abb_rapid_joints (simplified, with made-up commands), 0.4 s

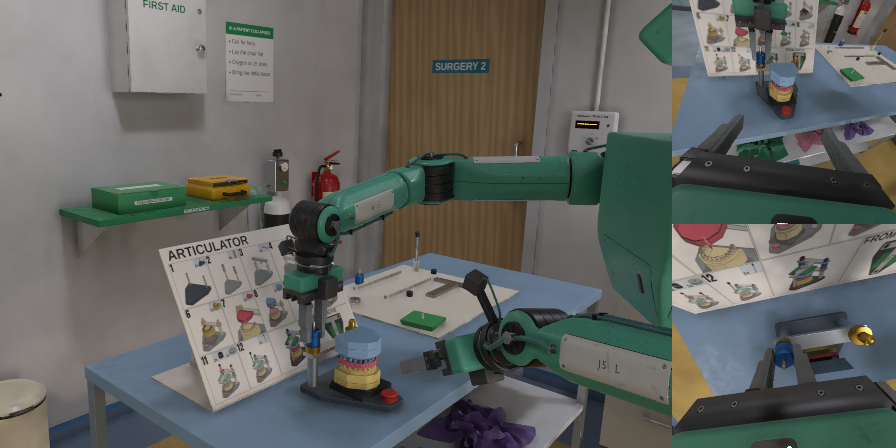R joints 88 6 -96 64 -90 83 -87, 685 31 117, 0 0 -100, -57 -82 0, 25. L joints 46 78 -69 136 60 -21 8, 466 194 156, 50 -71 -50, -82 -57 -1, 110. Torso joints 691. Base. Camera 538 1056 540, 10 -97 -21, -99 -11 3
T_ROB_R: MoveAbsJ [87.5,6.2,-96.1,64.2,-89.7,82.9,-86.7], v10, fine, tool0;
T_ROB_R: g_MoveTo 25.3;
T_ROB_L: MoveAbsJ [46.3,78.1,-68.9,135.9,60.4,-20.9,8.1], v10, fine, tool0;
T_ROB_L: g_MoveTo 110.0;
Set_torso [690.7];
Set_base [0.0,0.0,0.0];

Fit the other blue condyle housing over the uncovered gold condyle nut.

T_ROB_R: MoveAbsJ [87.5,6.1,-96.1,64.0,-89.7,82.8,-86.8], v10, fine, tool0;
T_ROB_R: g_MoveTo 38.3;
Set_base [-0.1,-0.1,0.0];
